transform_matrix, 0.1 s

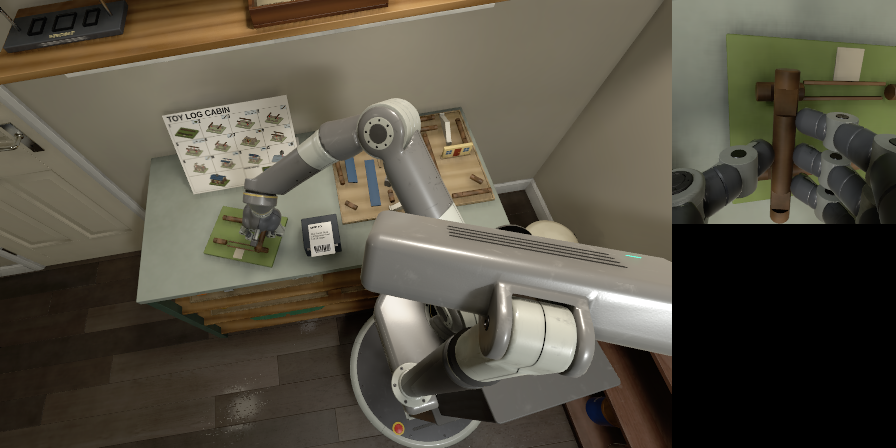R 506 434 81, 12 21 -97, 46 85 24, 14, tips 0 -20 176, 30 17 178, 0 17 178, -30 17 178. Base. Camera -70 266 1137, 45 -6 -89, -27 -96 -7
matrix: -0.878 0.464 0.121 0.506 0.479 0.853 0.208 0.434 -0.007 0.240 -0.971 0.081; gripper: 0.014; thumb: 0.000 -0.020 0.176; index: 0.030 0.017 0.178; middle: 0.000 0.017 0.178; ring: -0.030 0.017 0.178
base: 0.000 0.000 0.000

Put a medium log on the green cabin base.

matrix: -0.878 0.464 0.121 0.508 0.479 0.853 0.207 0.434 -0.007 0.240 -0.971 0.075; gripper: 0.000; thumb: 0.000 -0.012 0.173; index: 0.030 0.014 0.176; middle: 0.000 0.014 0.176; ring: -0.030 0.014 0.176
